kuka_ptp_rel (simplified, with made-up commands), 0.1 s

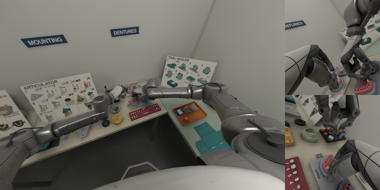R joints 51 45 -73 102 53 -39 29, 627 -75 892, -9 11 -99, 69 72 2, 0, tips 18 43 123, 20 58 124, 7 48 73, -11 45 65. L joints 41 41 -70 103 -18 -28 78, 645 2 981, 43 -37 -82, -62 54 -57, 0, tips 18 -39 122, 19 -63 124, 7 -47 80, -11 -43 71. Torso joints 830. Base. Head -12 48. Camera 133 -17 1526, 65 -14 -75, -21 -98 0

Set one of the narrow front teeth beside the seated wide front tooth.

R: PTP_REL {A1 -0.12, A2 -0.22, A3 -0.05, A4 -0.32, A5 -0.11, A6 0.14, A7 -0.10}
